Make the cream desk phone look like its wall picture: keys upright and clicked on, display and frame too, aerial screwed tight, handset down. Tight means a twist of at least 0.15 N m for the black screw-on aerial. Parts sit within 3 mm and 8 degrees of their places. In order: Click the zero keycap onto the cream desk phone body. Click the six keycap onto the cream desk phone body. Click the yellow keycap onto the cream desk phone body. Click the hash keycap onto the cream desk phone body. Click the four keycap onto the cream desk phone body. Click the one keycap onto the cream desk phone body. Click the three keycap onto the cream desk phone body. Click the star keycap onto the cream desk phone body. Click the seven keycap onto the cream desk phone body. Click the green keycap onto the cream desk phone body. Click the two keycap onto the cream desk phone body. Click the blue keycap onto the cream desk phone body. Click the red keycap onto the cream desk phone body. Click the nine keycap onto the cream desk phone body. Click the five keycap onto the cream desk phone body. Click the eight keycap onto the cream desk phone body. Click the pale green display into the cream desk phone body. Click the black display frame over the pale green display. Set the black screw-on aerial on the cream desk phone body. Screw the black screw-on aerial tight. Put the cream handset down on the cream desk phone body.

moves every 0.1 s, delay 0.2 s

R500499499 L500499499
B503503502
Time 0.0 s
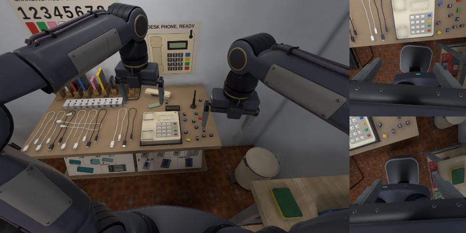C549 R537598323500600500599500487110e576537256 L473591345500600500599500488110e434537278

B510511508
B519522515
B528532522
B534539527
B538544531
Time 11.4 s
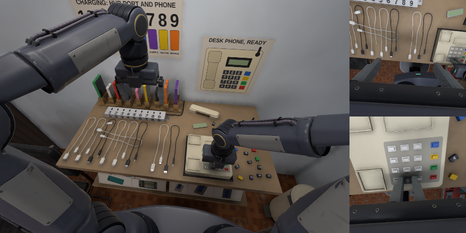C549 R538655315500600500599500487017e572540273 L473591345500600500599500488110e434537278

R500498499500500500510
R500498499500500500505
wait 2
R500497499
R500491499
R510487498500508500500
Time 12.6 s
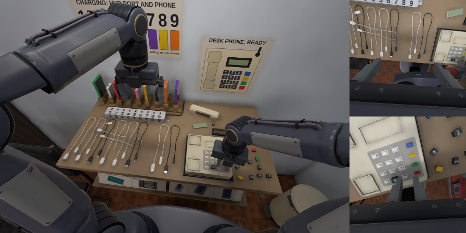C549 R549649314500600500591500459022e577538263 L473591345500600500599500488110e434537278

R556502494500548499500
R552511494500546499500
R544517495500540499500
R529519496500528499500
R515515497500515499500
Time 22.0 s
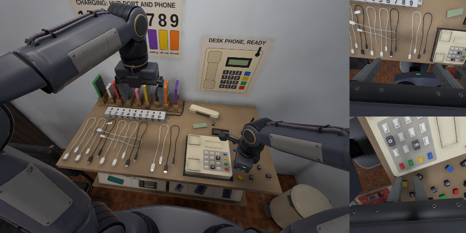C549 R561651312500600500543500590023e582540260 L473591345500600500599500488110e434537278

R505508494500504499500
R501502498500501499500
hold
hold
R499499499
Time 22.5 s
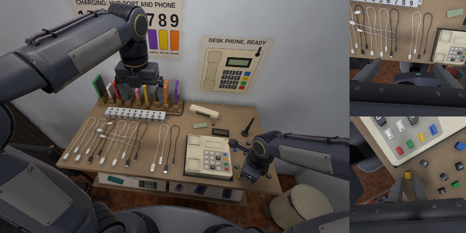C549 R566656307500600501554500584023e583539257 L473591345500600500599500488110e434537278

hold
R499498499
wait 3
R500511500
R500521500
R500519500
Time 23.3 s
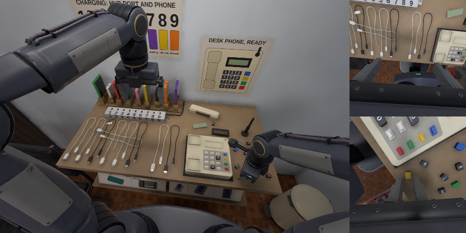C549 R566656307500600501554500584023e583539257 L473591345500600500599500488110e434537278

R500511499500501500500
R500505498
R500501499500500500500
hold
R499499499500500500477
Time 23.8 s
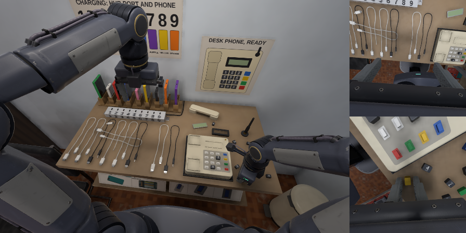C549 R566663308500600500555500584023e584541265 L473591345500600500599500488110e434537278

hold
hold
hold
hold
hold
hold
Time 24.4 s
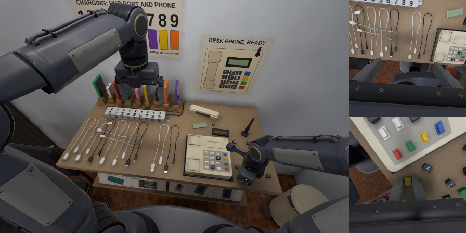C549 R566663308500600500555500584012e584541265 L473591345500600500599500488110e434537278

hold
hold
R500500499
R501500500
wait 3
R500494499
R499487500500499500500
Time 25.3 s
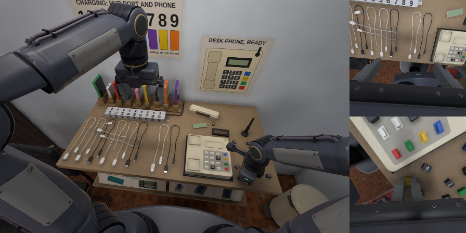C549 R566663308500600500555500584012e584541265 L473591345500600500599500488110e434537278

R493477508500491500500
R486470517500483500500
R478473527500477500500
R473480533500475500500
R475492530500479500500
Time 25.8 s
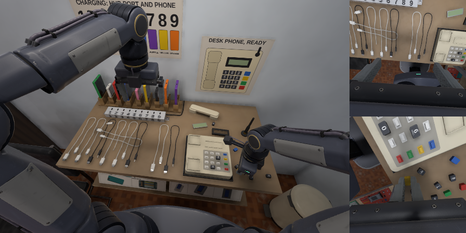C549 R562653313500600500540500592012e583540260 L473591345500600500599500488110e434537278

R482502521500486500500
R491504510501493500500
hold
hold
hold
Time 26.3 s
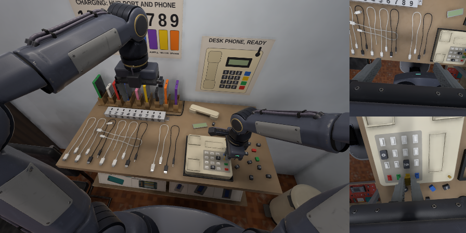C549 R553651325500600500513500599012e582542271 L473591345500600500599500488110e434537278

R500504500
R500507500
R500508499
R500507499
R500506499
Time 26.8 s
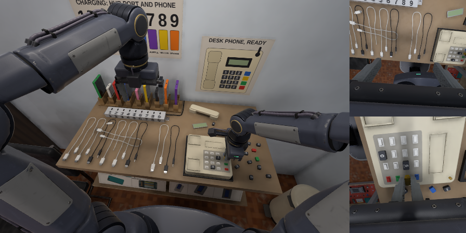C549 R553653325500600500513500599012e582543272 L473591345500600500599500488110e434537278

R500505499
R500506499
R501507499
hold
hold
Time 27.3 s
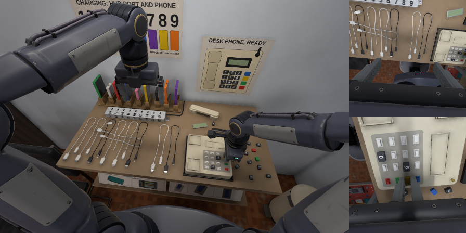C549 R553655325500600501513499599012e582544274 L473591345500600500599500488110e434537278

R501503499
R501499499
hold
hold
hold
hold
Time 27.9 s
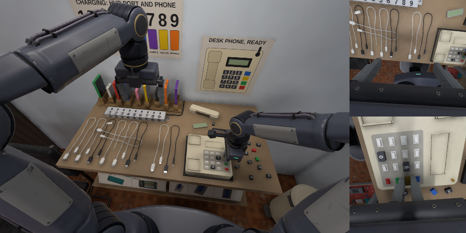C549 R553655325500600500513500599012e582543274 L473591345500600500599500488110e434537278

R500499499500500500510
R500498499500500500505
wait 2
R500498499
R500494499
R503488498
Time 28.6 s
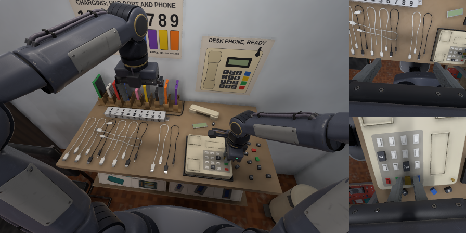C549 R553654325500600500513500599022e582543273 L473591345500600500599500488110e434537278

R515486494500501500500
R530487488500501500505
R543490483499501500500
R549494481500501500506
R552499481500501500500
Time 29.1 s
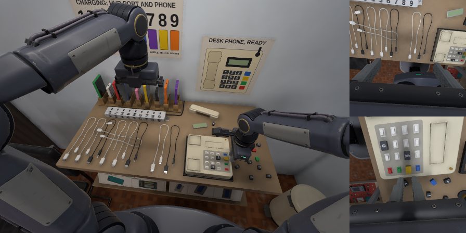C549 R560649322500600500514500599017e583541265 L473591345500600500599500488110e434537278

R552502480500502500500
R548508482
R543514484
R532518488500501499500
R520517492
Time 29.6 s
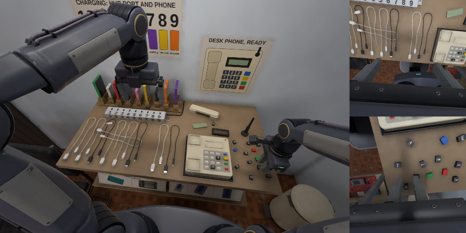C549 R586649313499600500516500599023e584540253 L473591345500600500599500488110e434537278

R508509496
R502502498
hold
R499499499500500500500
hold
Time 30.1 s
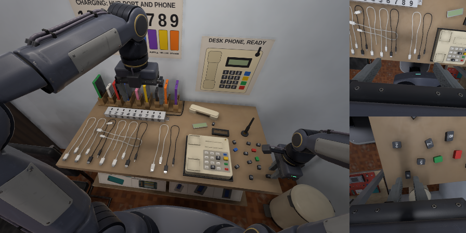C549 R596656309500600500517500598023e587541255 L473591345500600500599500488110e434537278

R499501500
R499510500
R499519500
R500518500
R500511499
R499505499
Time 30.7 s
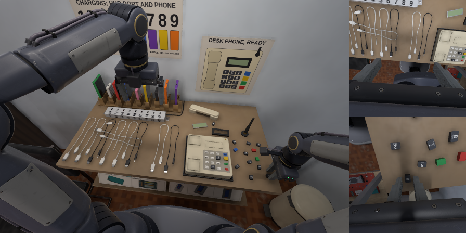C549 R596661309500600500517500599023e588542258 L473591345500600500599500488110e434537278

R499501499
hold
R500499499500500500477
hold
hold
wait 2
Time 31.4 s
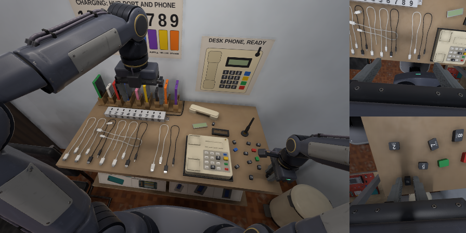C549 R596663309500600500517500598023e590543261 L473591345500600500599500488110e434537278

hold
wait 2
R499493499
R497486499
R484479501
R468475503500499500500
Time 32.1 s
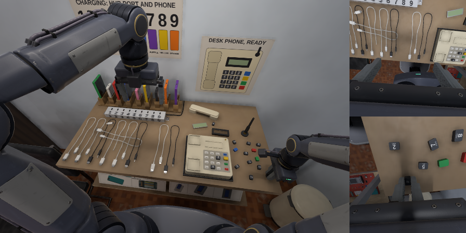C549 R596663309500600500517500598012e589543260 L473591345500600500599500488110e434537278

R454473504
R445473505500499500500
R440480505500498500500
R437489505
R440498505500499501500
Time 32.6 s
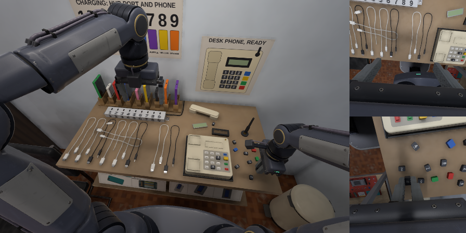C549 R578650312501600500516500599012e584539253 L473591345500600500599500488110e434537278

R442504505500499501500
R455509503500499501500
R468511502
R484507501
R495502500
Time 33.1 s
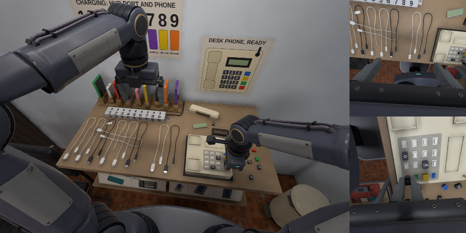C549 R548649315501600500514500599012e581540264 L473591345500600500599500488110e434537278

hold
hold
R501504499
R501507499500499500500
R501508499
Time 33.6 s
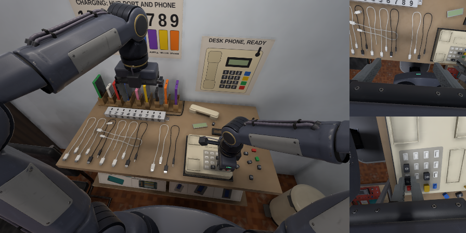C549 R544651315500600500514500599012e580541268 L473591345500600500599500488110e434537278

R500507499
R500506499
R500506499
R500505499
R500506499
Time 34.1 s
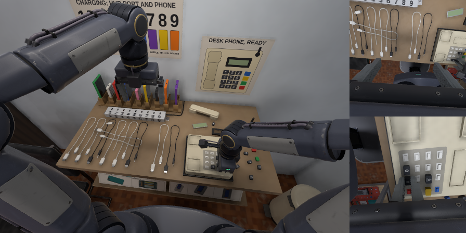C549 R544655315500600500513500599012e580542271 L473591345500600500599500488110e434537278

R500506499
hold
hold
R500502499
R500499499
R500498499
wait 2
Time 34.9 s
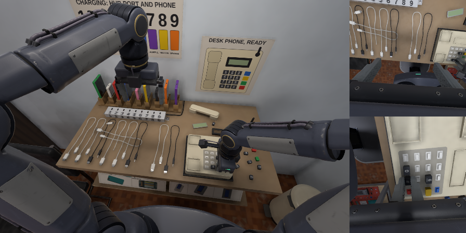C549 R544655315500600500513500599012e580542271 L473591345500600500599500488110e434537278

R500498499500500500510
R500498499500500500504
hold
R500499499
R500497499
R500491499
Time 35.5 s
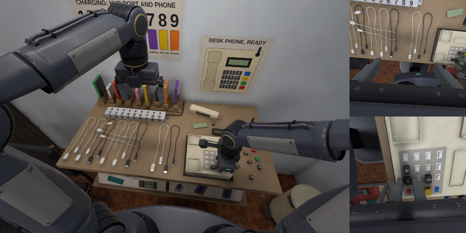C549 R544655315500600500513500599016e580542271 L473591345500600500599500488110e434537278

R509487501500494500505
R525488505500483500500
R540494508500473500507
R547502509500468500500
R541509507500470500500
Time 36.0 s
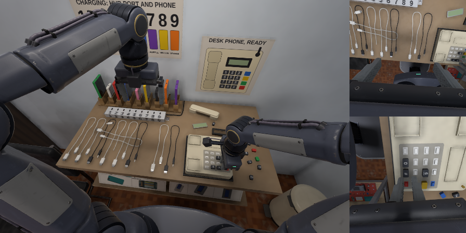C549 R549650316500600500501500600016e582541266 L473591345500600500599500488110e434537278

R526516504500477500500
R512515502500485499500
R504507500
hold
R500499499501500500500
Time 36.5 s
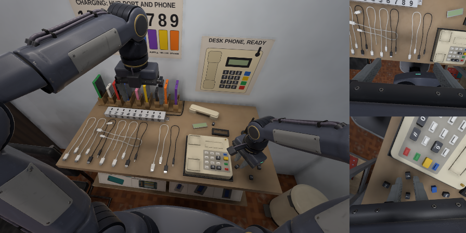C549 R566655319499600499457500590023e587543266 L473591345500600500599500488110e434537278

hold
hold
R499510500
R499520500500499500500e507509517
R499519500
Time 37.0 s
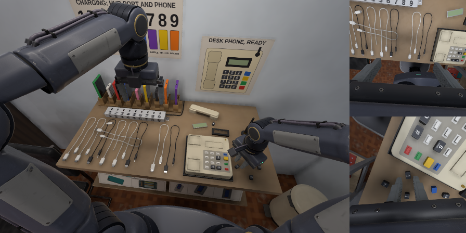C549 R566656319500600500456500590023e587543266 L473591345500600500599500488110e434537278

R500511499
hold
R499501499
hold
R500500499500500500477
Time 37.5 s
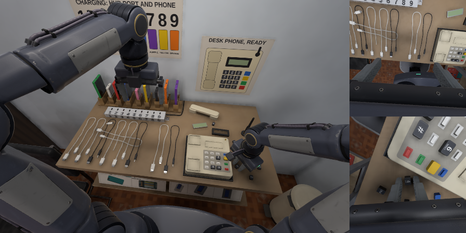C549 R566663319500600500455500589023e589546272 L473591345500600500599500488110e434537278

R500499499
hold
hold
hold
hold
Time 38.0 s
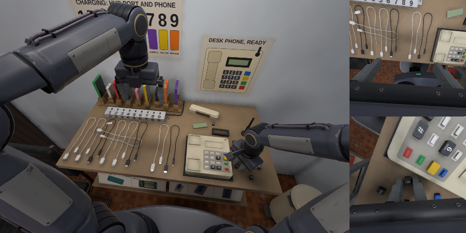C549 R566663320500600500455500589013e589546272 L473591345500600500599500488110e434537278

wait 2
R500493499
R499485499500501500500
R493473501500507500500
R484466503500515500500
R467470507500521500500
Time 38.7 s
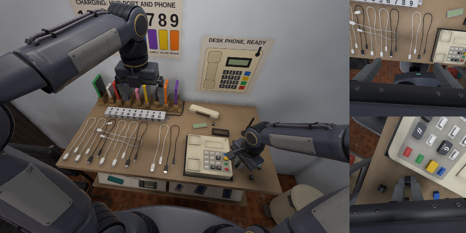C549 R566660319500600500455500590012e588545270 L473591345500600500599500488110e434537278

R452480510500525500500
R445493512500526500500
R446501511500525500500
R455505509500519500500
R469506506500513501500
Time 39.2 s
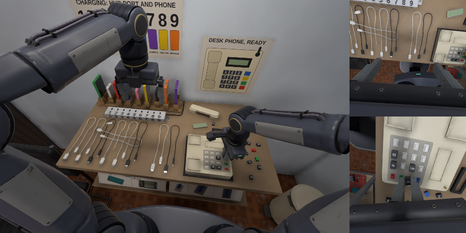C549 R548648324500600500492500600012e582543272 L473591345500600500599500488110e434537278

R485505503
R496502500
hold
hold
R501503499
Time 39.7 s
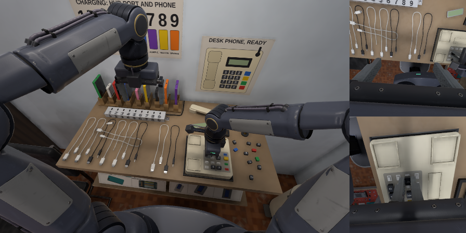C549 R533651327500600500513500599012e575544281 L473591345500600500599500488110e434537278

R501507499
R501508499
R500507499
R500506499
R500506499
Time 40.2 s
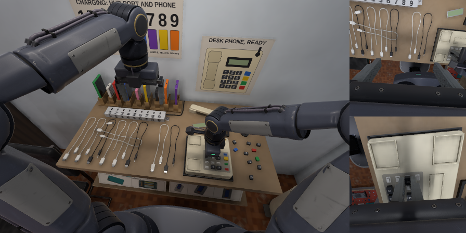C549 R534654327500600500513500599012e575545283 L473591345500600500599500488110e434537278

R500505499
R500506499
R500506499
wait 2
R500502499
R500499499
R500498499
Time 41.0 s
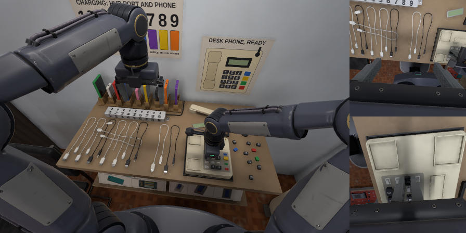C549 R534655328500600500513500599012e575546284 L473591345500600500599500488110e434537278

hold
hold
hold
R500498499500500499510
R500498499500500499505
hold
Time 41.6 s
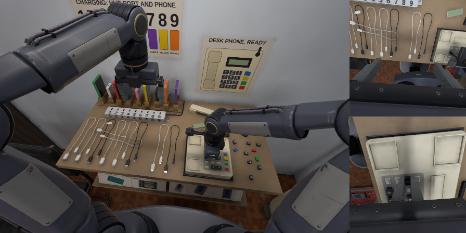C549 R533655327500600500513500599012e575546284 L473591345500600500599500488110e434537278

hold
hold
hold
R500499499
R500494499
R503488500501503501503
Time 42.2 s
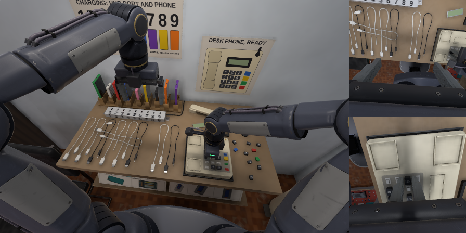C549 R534654327500600500513500599017e575545284 L473591345500600500599500488110e434537278

R517486506501514502500
R533489511501528503508
R544491516502539504500
R549491518503545505504
R550493519504547505500
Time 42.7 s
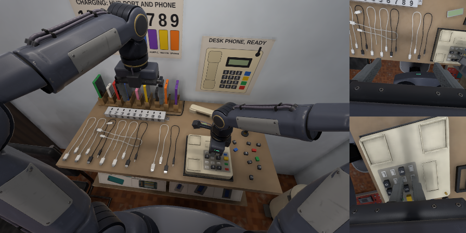C549 R541650330498600501533500594024e578544278 L473591345500600500599500488110e434537278

R551495519504548504500
R550498519505548502500
R550502519505548501500
R548509518506547501500
R544516516506544500500
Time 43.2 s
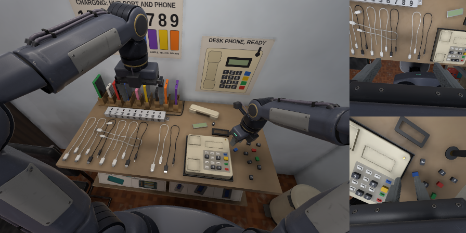C549 R567647340495599512594500535028e582543271 L473591345500600500599500488110e434537278

R533519511504533499500
R520517507502521499500
R509511503501510499500
R502503500501503499500
hold
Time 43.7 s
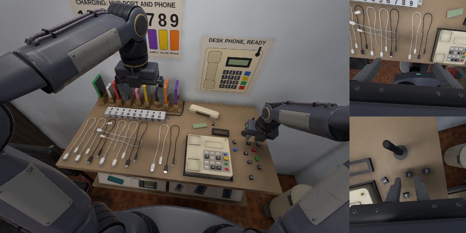C549 R587655348506598519595500468028e582545278 L473591345500600500599500488110e434537278

hold
R499510500500500500500
R499520501
R499520500500501500500
R500512499
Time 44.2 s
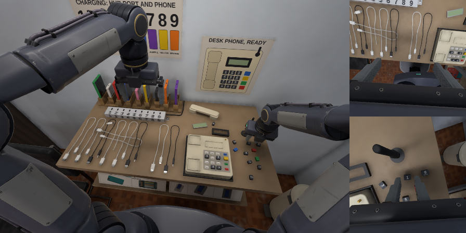C549 R588657348507598520594500465028e581546280 L473591345500600500599500488110e434537278

hold
hold
hold
R499500500500500500472
hold
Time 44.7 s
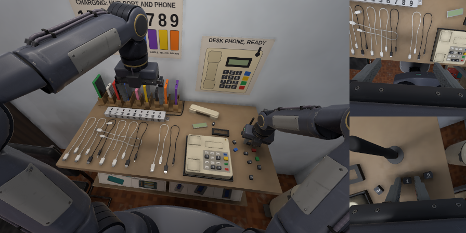C549 R588663348507598520594500465028e581548284 L473591345500600500599500488110e434537278

hold
hold
hold
hold
hold
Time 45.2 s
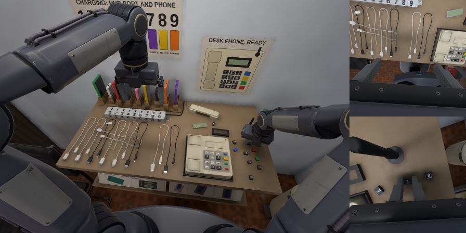C549 R588663348507598519593500465017e581548284 L473591345500600500599500488110e434537278

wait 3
R500493499
R498486498500499500500
R486480495500498500500
R473478491500497500500
R462476488500495500500
R456475486500494500500
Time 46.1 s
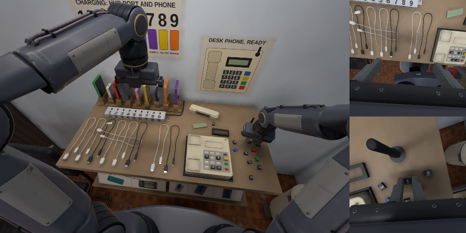C549 R586659348507598520594500466017e580546280 L473591345500600500599500488110e433537278

R452479485500494500500
R449484484500493500500
R447491484499493500500
R447497483499494500500
R449503484500494501500
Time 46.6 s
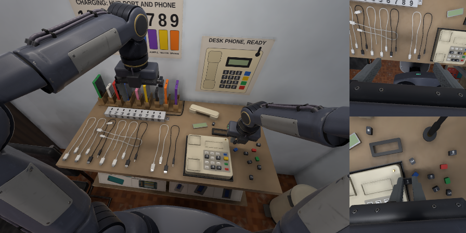C549 R562647341505598521597500476017e574540270 L473591345500600500599500488110e434537278

R453507485500494501500
R465509489500496500500
R476509492500497500500
R487506495
hold
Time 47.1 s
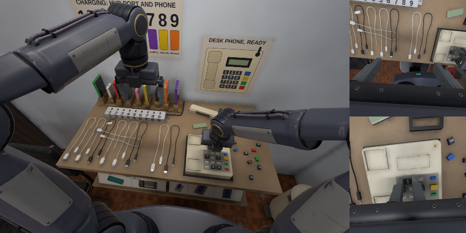C549 R538649334504598521599499486017e566538273 L473591345500600500599500488110e434537278

hold
hold
R501504500
R501507500
R501508499
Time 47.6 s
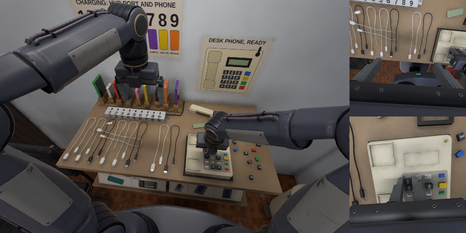C549 R534651333503598521599500487017e564539274 L473591345500600500599500488110e434537278

R500507499
R500506499
R500505500
R501506500
R501506500
